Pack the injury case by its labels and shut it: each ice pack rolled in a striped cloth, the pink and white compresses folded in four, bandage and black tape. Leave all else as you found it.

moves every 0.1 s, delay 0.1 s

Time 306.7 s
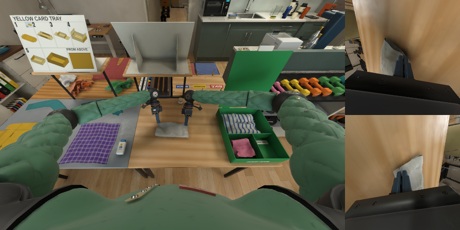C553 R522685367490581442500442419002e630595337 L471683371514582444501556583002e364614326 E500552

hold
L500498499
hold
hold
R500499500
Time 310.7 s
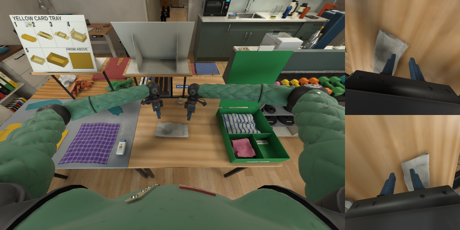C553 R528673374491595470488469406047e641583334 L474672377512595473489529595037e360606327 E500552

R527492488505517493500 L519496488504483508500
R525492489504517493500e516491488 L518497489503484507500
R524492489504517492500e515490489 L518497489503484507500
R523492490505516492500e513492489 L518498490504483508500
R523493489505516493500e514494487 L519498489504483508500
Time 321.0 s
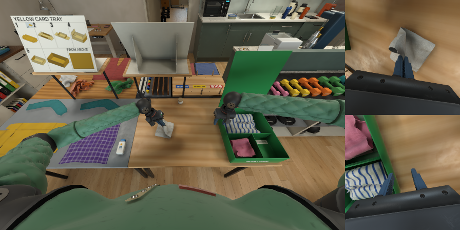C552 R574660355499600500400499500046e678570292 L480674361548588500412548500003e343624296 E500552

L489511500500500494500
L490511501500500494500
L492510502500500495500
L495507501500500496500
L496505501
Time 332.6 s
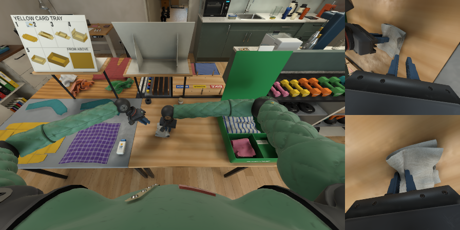C552 R489689359497600501402496519014e614607343 L454670362553585500415553500020e328610283 E500552

hold
hold
R499501499500500500493
R498501499500500500493
R498501499
hold
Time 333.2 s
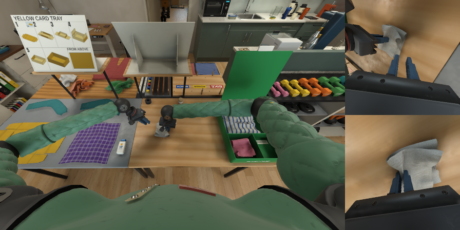C552 R489689359496600501402496519008e613607343 L454670362553585500415553500020e327610283 E500552

R499501499
hold
hold
hold
R498493498
R496485498
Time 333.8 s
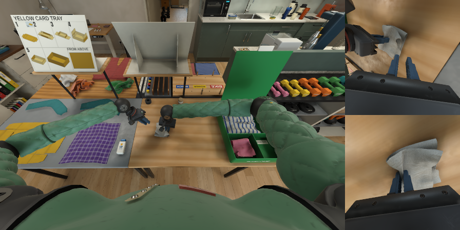C552 R488689359496600501402496519008e612607343 L454670362553585500415553500020e328610283 E500552

R495475499499500501495
R497468499e500486507
R501464498499499501500e502482507
R504464497499498500500e503483506
R508465496498498499500e505484505
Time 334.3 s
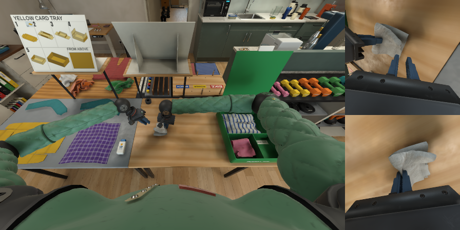C552 R487677359495600500402495519003e613602345 L454670362553585500415553500020e328610282 E500552

R510467496498498499500e507483504
R514468495498498499500e510483502
R517470494497498499500e513484500
R521474493497498499500
R525476493498498499500
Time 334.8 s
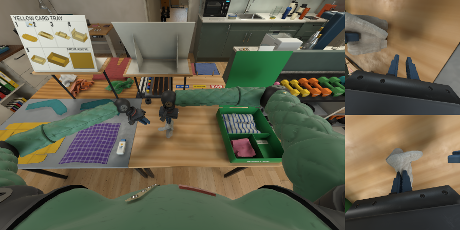C552 R492660356497600496401498515003e619593346 L454670362553585500415553500020e328610282 E500552

R528480492498498499500
R530482491498498499500
R531483491498498499500
R531484491498498499500e525486488
R531486491498498499500
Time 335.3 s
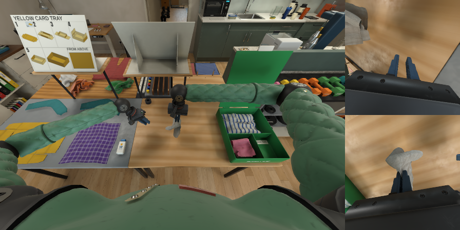C552 R507650353499600492401499512003e632586341 L454670362553585500415553500020e327610282 E500552

R531487491498498499500
R533488491498498499500
R533489490499498500500
R533490490499498501500
R533491490499498501500e525489478
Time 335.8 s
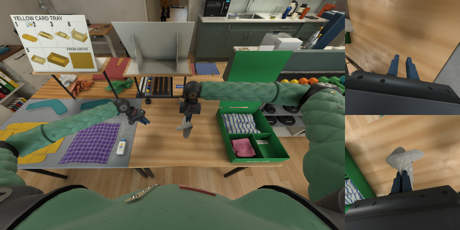C552 R523643349500599489400501508003e647580331 L454670362553585500415553500020e327610282 E500552

R533491491499498500500
R533491490499498500500
R532493490499498500500
R533493489
R533494489499498500500
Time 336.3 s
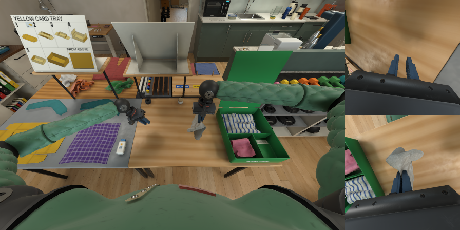C552 R539639344499599488400500505003e661574318 L454670362553585500415553500020e327610282 E500552

R533494490499498501500
R533494490499498501500e522489470
R534494490500498500500e522488469
R532495490500498500500e519490470
R532496489499498501500e520490467
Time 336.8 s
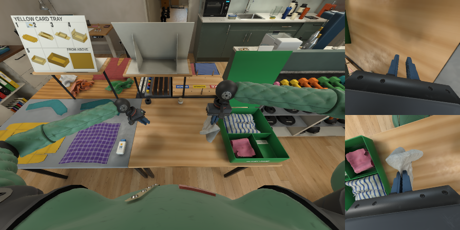C552 R557637339498599487400499501003e674569301 L454670362553585500415553500020e327610283 E500552

R533496490
R533497490500500501500
R533497490500500502500
R532497490500500502500
R532497490500500502500
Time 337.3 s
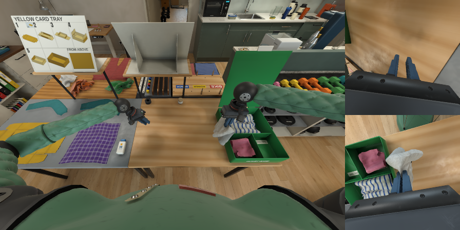C552 R574636335496599486400496500003e684563280 L454670362553585500415553500020e327610283 E500552

R531497490500500502500
R531498490501500503500
R531500490502500504500
R530502490502500504500
R530504490502500504500
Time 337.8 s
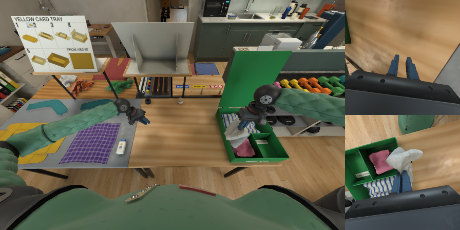C552 R591635330490599487400490500003e691557257 L453670362553585500415553500020e327610283 E500552

R529506490503500505500
R526509490503500505500
R517515491504501506500
R507519494505501506500
R501517497504500505500
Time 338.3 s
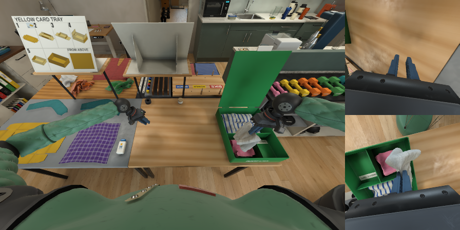C552 R605640326481598492402481500003e693551238 L453670363553585500415553500020e326610284 E500552

R499512498503500503500
R499506498
hold
R499498499
hold
